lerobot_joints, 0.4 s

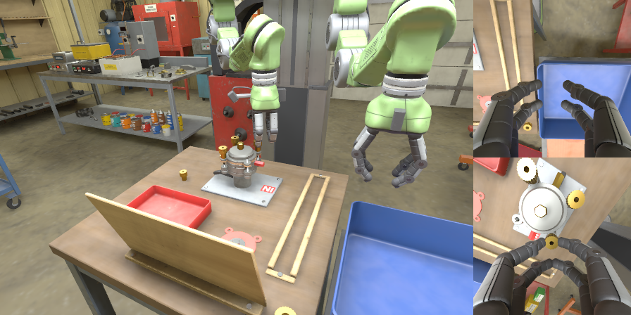R joints -41 -28 82 54 127 139 -41, 367 54 956, 0 0 -100, -87 -49 0, 15, tips 19 -16 146, 18 15 146, -18 6 142, -18 -5 142. L joints 19 -6 58 66 106 164 -3, 482 337 980, 0 0 -100, 0 100 0, 32, tips 18 24 146, 18 -24 146, -18 -24 146, -18 24 146. Torso joints 778. Base. Camera 975 296 1251, -78 -42 -47, -45 89 -5
{"right_j1.pos": -41.4, "right_j2.pos": -27.8, "right_j3.pos": 82.1, "right_j4.pos": 54.1, "right_j5.pos": 126.7, "right_j6.pos": 138.9, "right_j7.pos": -41.1, "right_grip.pos": 12, "right_thumb_x.pos": 18.6, "right_thumb_y.pos": -16.0, "right_thumb_z.pos": 146.0, "right_index_x.pos": 18.4, "right_index_y.pos": 15.4, "right_index_z.pos": 146.0, "right_middle_x.pos": -18.4, "right_middle_y.pos": 5.6, "right_middle_z.pos": 142.2, "right_ring_x.pos": -18.4, "right_ring_y.pos": -5.4, "right_ring_z.pos": 141.7, "left_j1.pos": 19.0, "left_j2.pos": -5.9, "left_j3.pos": 57.6, "left_j4.pos": 66.5, "left_j5.pos": 105.9, "left_j6.pos": 163.8, "left_j7.pos": -3.4, "left_grip.pos": 25, "left_thumb_x.pos": 18.4, "left_thumb_y.pos": 24.1, "left_thumb_z.pos": 146.5, "left_index_x.pos": 18.4, "left_index_y.pos": -23.6, "left_index_z.pos": 146.3, "left_middle_x.pos": -18.4, "left_middle_y.pos": -23.6, "left_middle_z.pos": 146.3, "left_ring_x.pos": -18.4, "left_ring_y.pos": 23.5, "left_ring_z.pos": 146.3, "t1.pos": 777.6, "forward.pos": 0.0, "left.pos": 0.0, "turn_left.pos": 0.0}

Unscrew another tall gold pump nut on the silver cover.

{"right_j1.pos": -40.8, "right_j2.pos": -34.1, "right_j3.pos": 87.6, "right_j4.pos": 54.0, "right_j5.pos": 127.8, "right_j6.pos": 137.3, "right_j7.pos": -94.1, "right_grip.pos": 1, "right_thumb_x.pos": 18.4, "right_thumb_y.pos": 0.6, "right_thumb_z.pos": 139.0, "right_index_x.pos": 18.4, "right_index_y.pos": -8.2, "right_index_z.pos": 135.0, "right_middle_x.pos": -18.4, "right_middle_y.pos": -5.8, "right_middle_z.pos": 135.9, "right_ring_x.pos": -18.4, "right_ring_y.pos": 5.6, "right_ring_z.pos": 135.8, "left_j1.pos": 19.1, "left_j2.pos": -6.1, "left_j3.pos": 58.7, "left_j4.pos": 65.7, "left_j5.pos": 105.4, "left_j6.pos": 164.3, "left_j7.pos": -3.9, "left_grip.pos": 25, "left_thumb_x.pos": 18.4, "left_thumb_y.pos": 24.1, "left_thumb_z.pos": 146.5, "left_index_x.pos": 18.4, "left_index_y.pos": -23.7, "left_index_z.pos": 146.4, "left_middle_x.pos": -18.4, "left_middle_y.pos": -23.7, "left_middle_z.pos": 146.4, "left_ring_x.pos": -18.4, "left_ring_y.pos": 23.7, "left_ring_z.pos": 146.4, "t1.pos": 774.8, "forward.pos": 0.0, "left.pos": 0.0, "turn_left.pos": 0.0}
